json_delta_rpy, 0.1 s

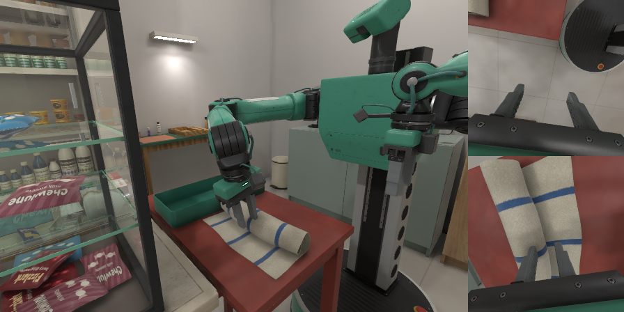R 608 -26 55, -22 0 -98, 97 4 -22, 29. L 368 198 151, 1 -1 -100, -100 -5 -1, 70. Camera 909 358 347, -55 -79 -26, -81 58 -3

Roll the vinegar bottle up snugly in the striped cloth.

{"right": {"position": {"x": 1.2, "y": -0.1, "z": 3.6}}}
